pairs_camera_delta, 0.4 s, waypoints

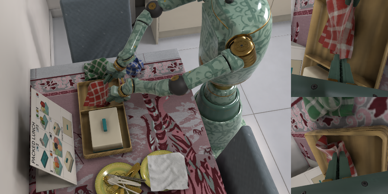R -221 -84 2055, -58 64 50, 78 27 57, 3. L -196 14 1981, -63 34 69, 77 27 58, 2. Base. Camera 1629, -1 -61 -79

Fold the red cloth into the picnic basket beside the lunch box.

R: position x=+12 y=+12 z=+20 rotation rx=+0.6 ry=+2.7 rz=-2.3 grip=-2 | L: position x=+11 y=+13 z=+18 rotation rx=+0.3 ry=+2.6 rz=-2.5 grip=-1 | base forward=+0 left=+0 turn_left=+0.0
